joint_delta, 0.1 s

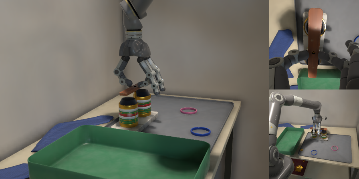R joints -29 56 -48 82 24 73 118, 699 -1 154, 0 0 -100, -97 -25 0, 22, tips 0 -25 158, 30 95 177, 0 20 160, -30 96 176. Torso joints 774. Camera -20 888 433, 61 -75 -25, -78 -63 -2

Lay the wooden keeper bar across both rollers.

R503509506502511486500485t500507497i500500500m500490495r500500500
